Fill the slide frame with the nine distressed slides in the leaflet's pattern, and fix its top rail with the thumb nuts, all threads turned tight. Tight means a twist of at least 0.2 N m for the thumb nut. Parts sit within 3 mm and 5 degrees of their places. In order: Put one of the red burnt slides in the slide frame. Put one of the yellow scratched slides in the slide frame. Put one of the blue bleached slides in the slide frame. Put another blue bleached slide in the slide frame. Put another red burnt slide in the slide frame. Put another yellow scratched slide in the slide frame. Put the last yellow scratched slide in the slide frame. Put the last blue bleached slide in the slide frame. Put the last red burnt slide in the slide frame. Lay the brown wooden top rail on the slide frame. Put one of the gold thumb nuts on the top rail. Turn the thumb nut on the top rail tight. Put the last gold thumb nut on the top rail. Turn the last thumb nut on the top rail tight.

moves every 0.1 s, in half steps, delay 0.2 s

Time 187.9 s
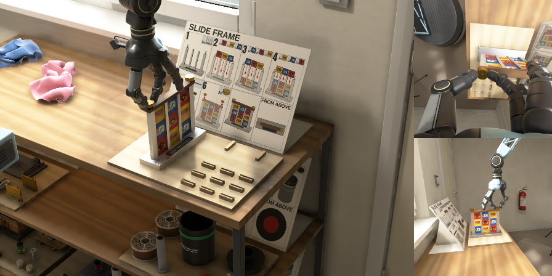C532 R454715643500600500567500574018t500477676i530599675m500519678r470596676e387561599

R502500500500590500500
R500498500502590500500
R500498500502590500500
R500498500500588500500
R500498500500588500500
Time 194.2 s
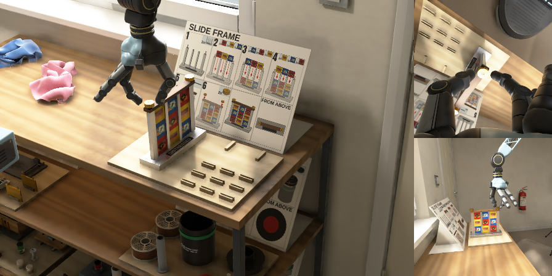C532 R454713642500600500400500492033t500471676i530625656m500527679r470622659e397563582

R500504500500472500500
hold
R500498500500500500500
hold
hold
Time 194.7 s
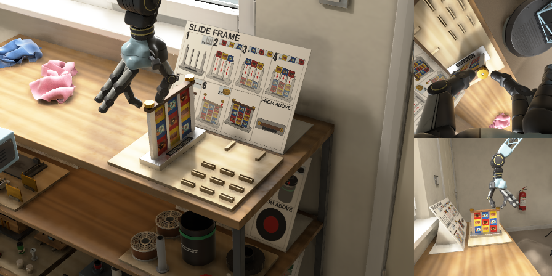C532 R454714642500600500406500465033t500471676i530625656m500527679r470622659e400564580

R500502500500504500500t500503500m500496500r500502498
R500504500500506500500t500505500m500494500
R500502500500508500500t500505500m500494500
R500500500500516500500t500505500m500494500
R500500500500536500500t500505500m500499499
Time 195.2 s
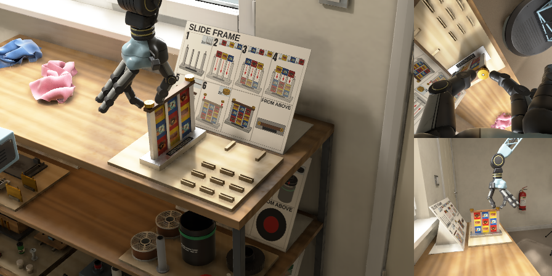C532 R454715642500600500405500469025t500475676i530625656m500523679r470621660e400564580

R500500500500558500500t500501500m500497499
R500500500500578500500t500503499i500498502m500492497r500502498
R498500502500590500500t500505498i500493506m500486496r500499501
R500500502500592500500t500508497i500493506m500485495r500495504
R500498502500590500500i500492506r500492506
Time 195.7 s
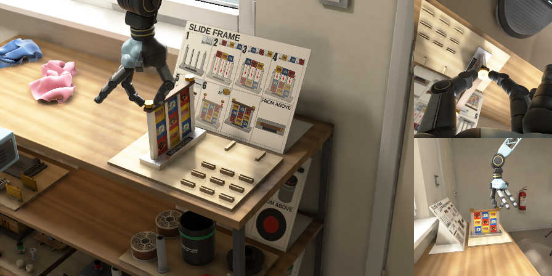C532 R454715642500600500404500527019t500477676i530623659m500520678r470620661e396563585

R502498502500590500500t500509497i500492506r500492506
R502500502500590500500i500492506r500492506
R502498502500590500500i500492505r500492505
R502498502502590500500t500508497i500492505r500495503
R502498502502590500500i500492505
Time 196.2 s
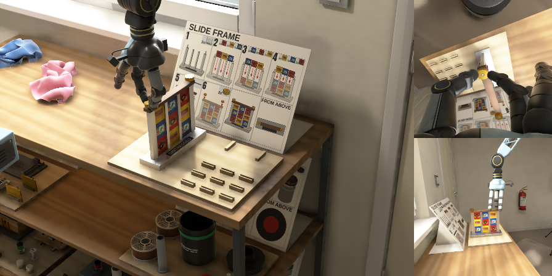C532 R453715642500600499458501591018t500478676i530610668m500520678r470609670e392562592

R502498502500590500500i500492505r500496502e491498515
R502500502500590500500i500492505r500495503
R502500500502590500500
R502498500502590500500i500497501r500496502
R502498500500590500500
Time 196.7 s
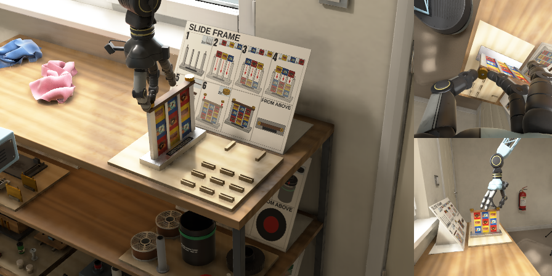C532 R454715642500600500542500591018t500477676i530599675m500519678r470602673e389561597

R502500500500590502500
R502498500500590500500t500509497i500497501r500498501
R502498500500590500500
R500498500502584500500
R502500500502574500500
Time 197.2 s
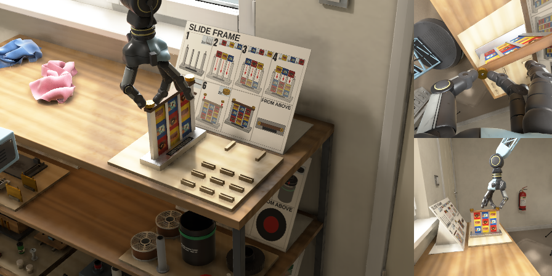C532 R454715642500600500596500527018t500477676i530595676m500519678r470599675e385561603

R500500500500552500500
hold
R500500500500504500500
hold
hold
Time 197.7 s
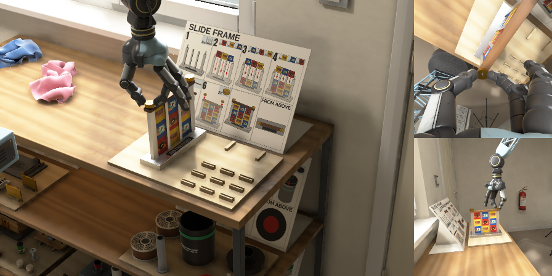C532 R454715642500600500599500489018t500477676i530595676m500519678r470598675e384561605

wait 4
R500500500500504500500t500506498m500491497r500499500
R500500500500506500500t500502499m500497499
R500502500500502500500t500499500m500501500r500501500
R498504500500496500500r500501500
R498506500t500499500m500501500
